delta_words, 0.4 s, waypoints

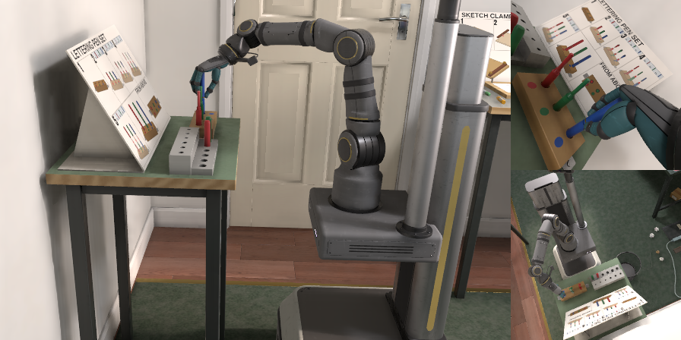R -133 384 1545, -21 97 -9, -89 -22 -39, 7, tips 12 29 104, 18 50 105, 3 49 105. Base. Camera 472, 1 37 93, 100 -4 0

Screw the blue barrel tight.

R left 1 down 1 away 3 tipnear 1 ccw 38 tipleft 1 close 7t502513496i499492497m500496498 B500500500
